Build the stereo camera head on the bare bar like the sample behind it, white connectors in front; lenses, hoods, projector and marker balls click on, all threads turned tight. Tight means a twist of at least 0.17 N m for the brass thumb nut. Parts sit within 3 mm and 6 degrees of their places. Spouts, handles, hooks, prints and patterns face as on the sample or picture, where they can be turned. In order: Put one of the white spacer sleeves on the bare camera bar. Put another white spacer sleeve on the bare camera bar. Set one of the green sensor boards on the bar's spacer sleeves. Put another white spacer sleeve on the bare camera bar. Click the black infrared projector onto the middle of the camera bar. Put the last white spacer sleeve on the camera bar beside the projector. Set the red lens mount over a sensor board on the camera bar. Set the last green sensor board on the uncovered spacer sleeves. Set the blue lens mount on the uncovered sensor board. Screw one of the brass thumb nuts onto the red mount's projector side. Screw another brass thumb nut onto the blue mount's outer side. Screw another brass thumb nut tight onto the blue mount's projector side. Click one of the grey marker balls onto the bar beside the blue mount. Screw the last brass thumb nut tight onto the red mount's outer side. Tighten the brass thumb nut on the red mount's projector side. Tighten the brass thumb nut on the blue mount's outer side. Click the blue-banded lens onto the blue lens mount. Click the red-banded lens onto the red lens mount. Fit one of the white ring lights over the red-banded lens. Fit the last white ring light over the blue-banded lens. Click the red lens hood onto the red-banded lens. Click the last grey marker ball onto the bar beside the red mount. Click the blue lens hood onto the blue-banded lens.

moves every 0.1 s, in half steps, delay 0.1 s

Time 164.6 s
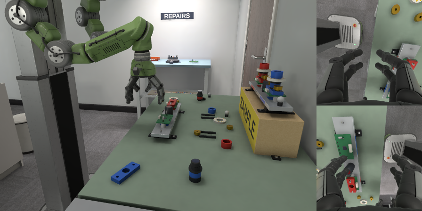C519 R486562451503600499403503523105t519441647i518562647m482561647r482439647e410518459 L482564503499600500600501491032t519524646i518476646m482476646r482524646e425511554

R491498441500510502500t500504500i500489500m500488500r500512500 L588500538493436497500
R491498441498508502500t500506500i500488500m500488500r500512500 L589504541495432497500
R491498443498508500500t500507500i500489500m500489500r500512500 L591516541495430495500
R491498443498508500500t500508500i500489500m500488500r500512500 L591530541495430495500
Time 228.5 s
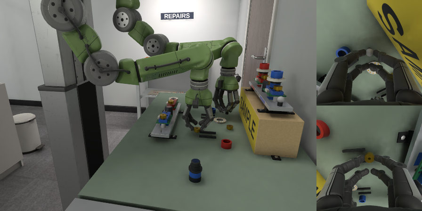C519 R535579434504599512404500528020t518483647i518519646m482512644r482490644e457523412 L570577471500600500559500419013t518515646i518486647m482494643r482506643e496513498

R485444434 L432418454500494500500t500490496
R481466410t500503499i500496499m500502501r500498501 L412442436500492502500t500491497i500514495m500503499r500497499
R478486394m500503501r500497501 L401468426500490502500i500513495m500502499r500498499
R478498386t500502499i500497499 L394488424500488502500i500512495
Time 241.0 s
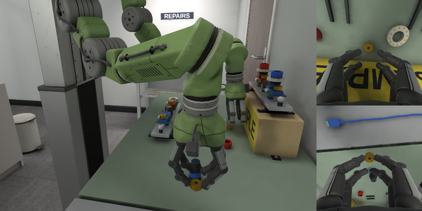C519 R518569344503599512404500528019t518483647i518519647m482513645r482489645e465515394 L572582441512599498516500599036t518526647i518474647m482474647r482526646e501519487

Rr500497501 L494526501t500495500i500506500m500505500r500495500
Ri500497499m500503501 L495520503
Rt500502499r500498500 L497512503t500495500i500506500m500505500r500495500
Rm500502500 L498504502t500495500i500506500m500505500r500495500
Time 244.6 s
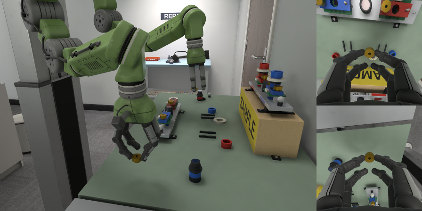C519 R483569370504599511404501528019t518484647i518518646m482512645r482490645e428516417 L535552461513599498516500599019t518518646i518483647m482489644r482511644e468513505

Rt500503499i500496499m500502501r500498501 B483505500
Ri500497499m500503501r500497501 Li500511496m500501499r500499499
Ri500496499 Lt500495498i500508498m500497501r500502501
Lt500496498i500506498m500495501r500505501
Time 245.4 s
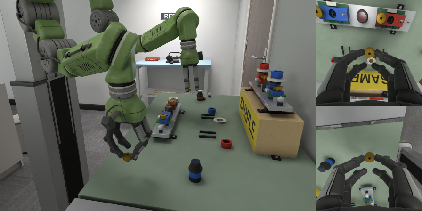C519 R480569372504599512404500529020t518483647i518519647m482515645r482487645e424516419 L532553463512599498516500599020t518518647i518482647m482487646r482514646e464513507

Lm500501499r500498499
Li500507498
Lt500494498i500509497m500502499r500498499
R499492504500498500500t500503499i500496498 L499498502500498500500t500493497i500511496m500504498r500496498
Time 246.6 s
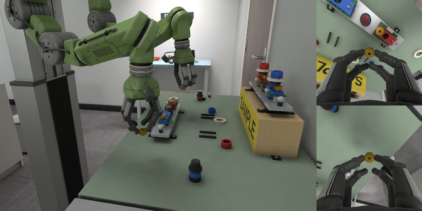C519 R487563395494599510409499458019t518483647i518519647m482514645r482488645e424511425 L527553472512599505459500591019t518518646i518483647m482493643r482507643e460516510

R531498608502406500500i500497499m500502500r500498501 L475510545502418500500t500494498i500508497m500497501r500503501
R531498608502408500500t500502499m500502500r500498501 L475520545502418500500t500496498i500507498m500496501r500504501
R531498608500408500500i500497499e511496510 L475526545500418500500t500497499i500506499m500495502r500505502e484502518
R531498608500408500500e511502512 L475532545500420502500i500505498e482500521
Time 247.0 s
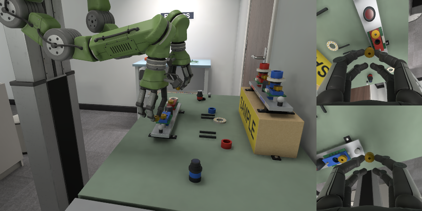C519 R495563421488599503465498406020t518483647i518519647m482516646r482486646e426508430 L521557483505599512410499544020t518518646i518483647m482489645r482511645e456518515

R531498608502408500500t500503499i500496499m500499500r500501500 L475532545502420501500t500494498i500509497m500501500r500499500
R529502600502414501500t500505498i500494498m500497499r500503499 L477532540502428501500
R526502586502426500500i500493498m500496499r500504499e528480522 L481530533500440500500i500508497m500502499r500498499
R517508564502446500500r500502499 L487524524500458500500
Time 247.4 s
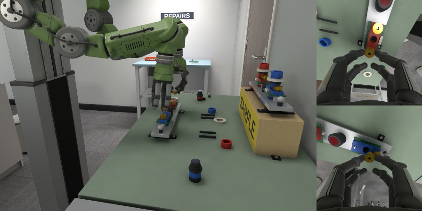C519 R500563439487599495521498402020t518484647i518519647m482515645r482487645e431507434 L517563491498599514400498498019t518518646i518483647m482489645r482511645e453519517

R508514535502470500500t500504499m500499500 L493514512500478500500t500495499i500507498m500499500r500501500
R503512514501486498500i500494498 L495506503500490500500
R501506504m500501500r500499500
Rt500503499i500495499m500502501r500498501
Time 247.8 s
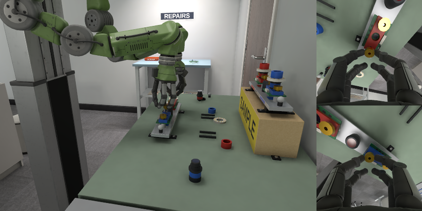C519 R503566446489599493541498409019t518484647i518519647m482513645r482489645e434506437 L516566493495599513402498482019t518518647i518483647m482489645r482511645e452522519

Ri500496499m500503501 Lt500496498i500506498m500499500r500501500
Rt500502499i500497499r500498501 Lt500497499i500505499m500498501r500502501
Rr500498501 Lm500497501r500503501
Ri500497499m500502500 Lt500495499i500507498m500500501r500500501
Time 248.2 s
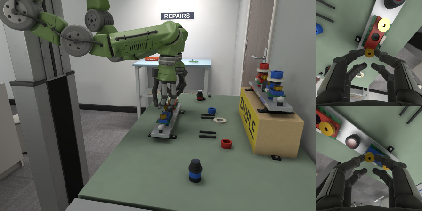C519 R503566446489599493541499409020t518483647i518519647m482515646r482487646e434506437 L516566493495599513402498482020t518518647i518482647m482487645r482513645e452522519

R495500497t500503499i500496499m500499500r500500499 Lm500501499r500499499
Rt500505499i500494498m500498499r500502499 Lm500501499r500499499
Ri500493498m500496499r500503499 Lt500497499i500506498m500499500r500501500
Rt500505498i500492497r500503499 Li500505498m500498501r500502501
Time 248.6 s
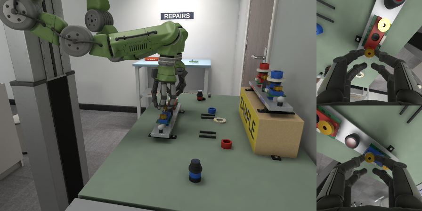C519 R502566446489599494541499409019t518484647i518519647m482515645r482487645e433506437 L516566493495599513402498482019t518518647i518482647m482488645r482512645e452522519

Ri500493498m500499500r500501500 Li500504498m500497501r500503501
Rt500503499i500495499m500502501r500499501 Lt500498499
Ri500496499m500503501r500497501 Li500504499
Rt500502500i500496499 Lt500496499i500506499m500501500r500499500
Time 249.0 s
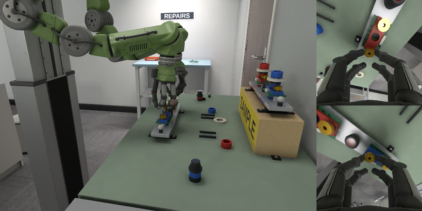C519 R502566446489599493541499409020t518483647i518519647m482514646r482488646e433506437 L516566493495599513402498482020t518519647i518482647m482485646r482515646e452522519

Ri500497499m500502500 Lt500493497i500510497m500506498r500494498
Rr500498500 Lt500492497i500512496m500508498r500492498
Rm500502500 Li500510496m500505498r500495498
Rt500502499 Lt500495498i500509497m500501500r500499500
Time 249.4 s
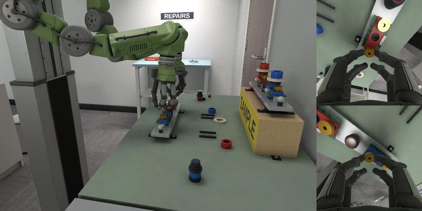C519 R502566446489599493541499409020t518483647i518519647m482516646r482485646e433506437 L516566493495599513402498482019t518517646i518483647m482491644r482509644e452522519

Ri500498499 Lt500496499i500506498m500496501r500504501
R498500500502500501500 L496500499502500500500t500497499i500505498m500495502r500505502
R498500500503500503500t500504499i500495499m500498500r500502500 L496500499503500497500t500497499m500495501r500505501
R498500500503500503500t500506498i500492498m500495499r500505499 L496500499505500497500m500497501r500503501
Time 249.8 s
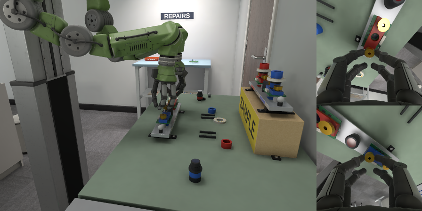C519 R502566446488599495541500409020t518483647i518520647m482517646r482485646e433506437 L515566493496599514402498482020t518518647i518482647m482488645r482512645e452522519

R498502499505500503500i500491497m500494498r500506498 L496502499t500496499i500507498m500501500r500499500
R498504499t500505498i500493498m500497499r500503499 L496504499502500500500t500493498i500510497m500505499r500495499
R498506500t500504498i500494498m500501500r500499500 L498506499t500492497i500511496m500506498r500494498
R498508500t500503499i500495499r500497501 L498508500t500493498i500510497m500503499r500496499
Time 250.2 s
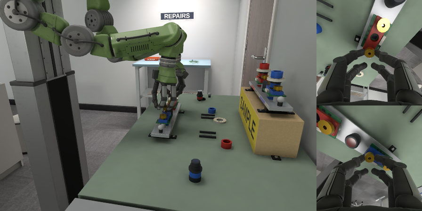C519 R502567446486599497541503409019t518484647i518519647m482513644r482490644e435506436 L515568493497599517402500482019t518518647i518483647m482490645r482510645e451522519

R498508500t500502499i500496499m500503501r500497501 L498508500t500495498i500508498m500499500r500501500
Lt500496499i500506498m500497501r500504501
R496500501m500502501r500498501 L498500500t500497499i500505498m500496501r500505501
Rt500503499m500500501r500500501 Li500504499m500496501r500504501
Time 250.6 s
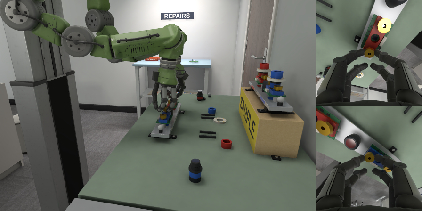C519 R502568446486599497541503409020t518483647i518519647m482515645r482487645e434506436 L515569493497599517402500482019t518518647i518483647m482488645r482512645e451523519

Rt500504499i500494498m500498500r500502500 Lt500497499
R498500500500506500500i500493498 L498500500500504500500t500495499i500508498m500501500r500498500
R497500503500528500500i500494498m500499499r500501499 L500500502498526500500t500494498i500510497m500504499r500496499
R496500507500554500500t500503499i500496499m500501500r500499500 L504500501494554499500
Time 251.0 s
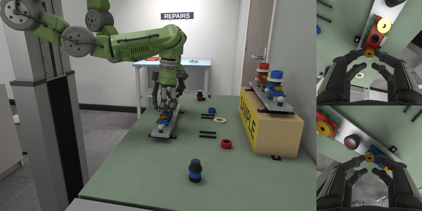C519 R502568446486599497537503407019t518484647i518519646m482514646r482488646e434507436 L515569493497599516401500485019t518518647i518483647m482487645r482513645e451523519

R497500513498584500500t500502499m500502500r500498500 L508500500490584500500i500508497m500501499r500499499
R497500515498606499500m500502501r500498501 L512500499490606502500t500496498i500506498m500498500r500502500
R502500516498614499500i500497500m500502501r500498501 L511502495491614504500t500497499i500505498m500497501r500503501
R506500515498614500500t500503499i500495499m500499500r500501500 L510500491491614504500m500497501r500503501
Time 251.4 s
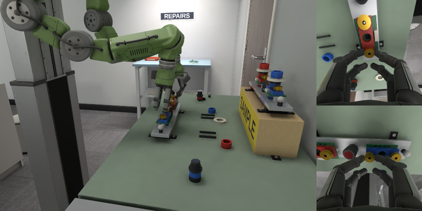C519 R502569450488599506463501407020t518483647i518519647m482516646r482486646e433511436 L518569492505600507418500557019t518518646i518482647m482488645r482512645e448523521

R509500512498616500500t500504499i500494498m500498499r500502499 L510500489493614506500t500495498i500509497m500502499r500498499
R511500510498616500500 L507500488497614505500t500493498i500511497m500504499r500496499
R514500507498616500500i500495498r500500499 L503498485500614500500m500505499r500495499
R513500503500616500500m500501500 L498498484499614496500t500492497i500512496m500504499r500496499
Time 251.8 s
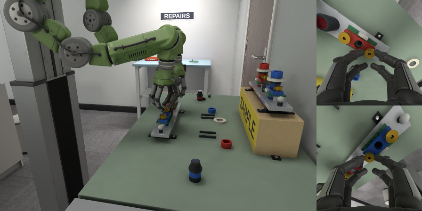C519 R505569452496599512406500466020t518483647i518519647m482514645r482488645e432516435 L520569489505600500488500599018t518518647i518483647m482490644r482510644e449522521

R514498499500616500500r500499500 L496498484499616494500t500493498i500510497m500501500r500499500
R514500497500616500500m500499500r500500501 L493498487499614494500t500495499i500507498m500497501r500503501
R513500493500616500500t501505499i500493498r500502500 L489498488497614495500t500496499i500506498m500495501r500504501
R510498489500616500500m500498499 L488498491497614495500t500497499i500505498m500495501r500505501
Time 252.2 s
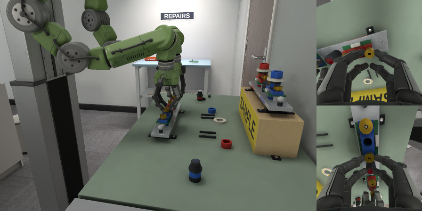C519 R508569452505599511408500539020t518483647i518519646m482514645r482487645e430519435 L519569486506600495558501581019t519518647i518483647m482490644r482510644e447522522

R507500488500618500500 L486498493495616495500i500504498m500496501r500504501
R505500487500616500500t500504498i500495498m500501500r500499500 L485500495495616497500t500498499m500497501r500503501
R503500485500616500500t500503499i500496499m500502501 L483500498498614499500
R498500484500616500500m500503501r500497501 L484498500500614500500t500496499i500508498m500502500r500499500
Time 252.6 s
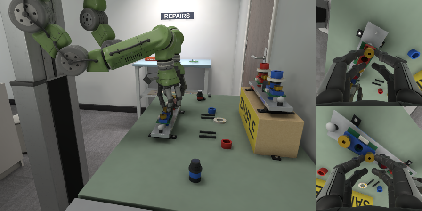C519 R511569448512599502479500598020t518483647i518519646m482514645r482488645e428522435 L516569485500599488600500500020t519518647i518482647m482486645r482514645e446520523

R494500483500616500500t500502499i500497499 L484498504502616500500t500493498i500510497m500505498r500495498
R492500483500616500500m500502501 L485500506502616500500t499492497i501512496m500507497r500493497
R489498486500618500500 L486500509501616498500t499494498i501511497m500504499r500496499
R487498489500616500500t500503499i500494499m500499500r500501500 L488500511501614498500t500495498i501508497m500500501r500501500
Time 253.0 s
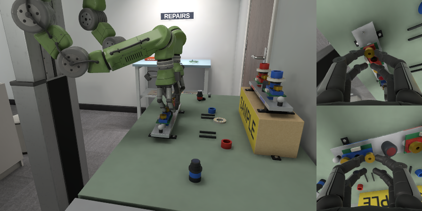C519 R510569445510599494551500586021t518483647i518520647m482516646r482486646e429523436 L513569486492599492574500432018t518517646i518483647m482491643r482509643e448517522

R484500491500616500500t500505499i500492498m500496499r500503499 L491500512503616495500t500496499i501507498m500497502r500503502
R482500494500616500500i500491498r500504499 L493500514503616493500t500497499i501506499m500496502r500504502
R483498498500616500500i500492498r500502499 L495500513501616494500i501505499m500496501r500504502
R484500500500612500500t500503499i500495499m500500499 L499500515499612494500t500498499i501504499m500498500r500502500
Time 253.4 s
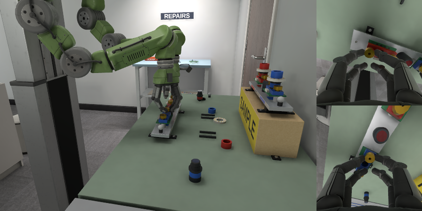C519 R507569443502599488599500517020t518484647i518520647m482513645r482489645e431523437 L512569489493600501498500400019t519518647i518482647m482488646r482512645e447513522

R484500502500594500500t500501499i500498499m500501500r500499500 L501500512499594494500t500499500i500502500m500501500r500499500
R488500503500572500500t500499500i500501500m500502501r500498501 L502500510499572496500t500501500i500500499r500498499
R492500502500540500500t500499500i500501500m500503501r500497501e506502501 L501500504498542499500t500501500i500499500m500501500r500500499e495480503
R496500501500514500500t500498500i500502500m500503500r500497500 Lt500502500i500498500m500499500r500502500
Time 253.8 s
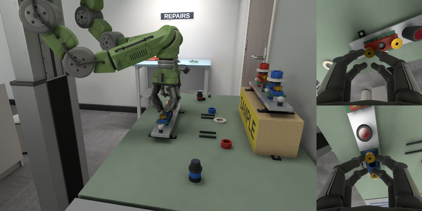C519 R504569444494599489589500454023t518483647i518522647m482515646r482488646e433523437 L512570491497600502438500422022t519519647i518481647m482488646r482512645e445510523

Rt500497500i500502500m500503500r500496500 Lt500502500i500498500m500497500r500503500
R498498500t500495499i500504499m500505500r500493500 Lt500504500i500496499m500493500r500506501
Rt500496500i500503500m500505501r500493501 Lt500502500i500497499m500492501r500507501
Ri500501500m500504501 Li500498499m500493501r500506501
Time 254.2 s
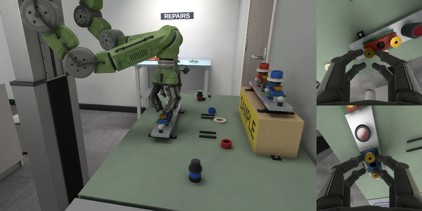C519 R504569444494599489589500454031t518478647i518525646m482519646r482481646e433523437 L512570491497600502437500422029t519523647i518477647m482482646r482517645e445509523

R500498500500488500500i500498500m500503501r500497501 L496498499502488500500r500505501
R503498497500462500500 L495498495502462501500i500501500
R507498496500434500500 L494496491501434504500m500498500
R510498498500408500500r500499500 L495496487501408504500
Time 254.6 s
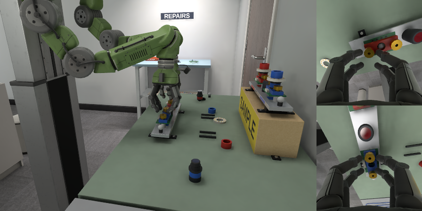C519 R505569443497599488598500478030t518477647i518523647m482522647r482479647e433523437 L512569490495600502460500409029t519522647i518477647m482478646r482522646e445510523

R515496501500390500500 L497496486501392506500m500499500
R515496505500384498500 L499496486499388506500
R512498507500386500500 L503496485499388506500
R511498510500386500500 L505498487499388504500
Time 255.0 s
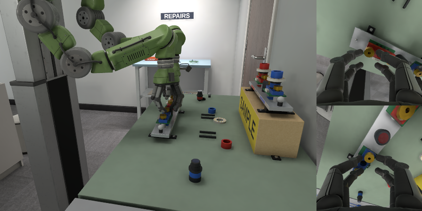C519 R509568444507599490582500557030t518477647i518523647m482522647r482478647e430523437 L512569487491600497538500408029t519522647i518478647m482477646r482522646e448512522

R509498510500384500500 L507498488497386503500
R507498513500384500500 L508498492497388503500
R501498514500384500500 L511496493498386500500
R500498516502386500500 L514498497500388500500
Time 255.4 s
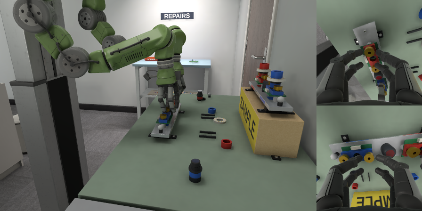C519 R511568447512599498511500599030t518477647i518523647m482522647r482478647e429523436 L514568485496599489594500466029t519522647i518478647m482477646r482522646e447517523

R495498515500384500500 L514500497500388500500
R493498514500384498500 L513500501502386500500
R491500512500384500500 L512500506502386501500
R486500511500384500500 L512498507503386503500
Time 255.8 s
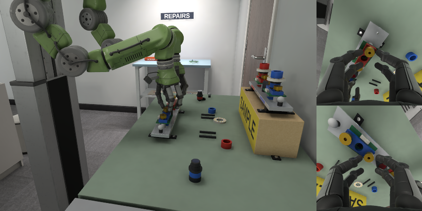C519 R509568451509599508432500573030t518477647i518523647m482522647r482478647e429521435 L518569485505599490588501547029t519522647i518478647m482477646r482522646e446520523

R485498508500384500500 L511498510505386503500
R485498506500386500500 L509500512505388505500
R484500502500386500500 L505500513501388506500
R481500498500384500500 L502500516501388506500
